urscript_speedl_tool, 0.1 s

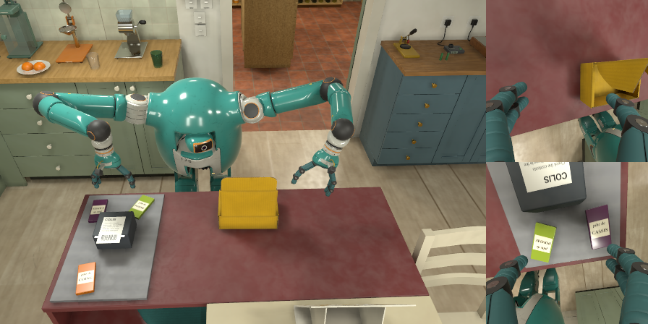R -462 964 1019, 1 100 -1, -100 1 9, 113, tips 0 -66 146, 12 64 147, -12 65 147. L 247 942 989, -35 92 -16, -94 -34 5, 113, tips 0 66 146, 12 -64 147, -12 -64 147. Base. Camera 1113, 0 64 76, 100 0 0

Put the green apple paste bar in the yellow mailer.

speedl(in_tool([-0.147, -0.177, 0.011, 0.00, -0.01, 0.52]), a=5) # right
rq_move(58) # right
set_thumb([0.000, 0.025, 0.000]) # right
set_index([0.000, -0.055, 0.001]) # right
set_middle([0.000, -0.042, 0.001]) # right
speedl(in_tool([-0.013, -0.106, 0.011, -0.18, -0.01, -0.02]), a=5) # left
rq_move(59) # left
set_thumb([0.000, -0.024, 0.001]) # left
set_index([0.000, 0.050, 0.001]) # left
set_middle([0.000, 0.042, 0.001]) # left
set_base([0.000, 0.000, 0.00])
